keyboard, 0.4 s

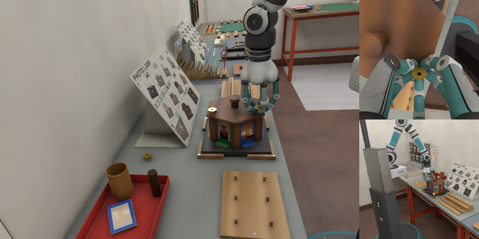R 195 363 689, 0 100 0, 59 0 -81, 20, tips 0 -18 146, 17 -6 146, 11 15 147, -11 15 146, -17 -5 146. Base. Camera 502, -6 48 88, 99 12 0

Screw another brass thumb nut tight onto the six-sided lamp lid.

> e44 x15
